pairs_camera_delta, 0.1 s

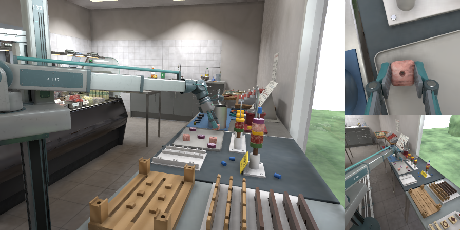R 237 54 1262, 42 91 -5, -47 17 -87, 32. Base. Camera 1167, 3 -98 -20

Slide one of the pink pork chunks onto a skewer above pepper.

position x=+6 y=-57 z=-16 rotation rx=+0.0 ry=-0.7 rz=-0.2 grip=-5 | base forward=+0 left=+0 turn_left=+0.0
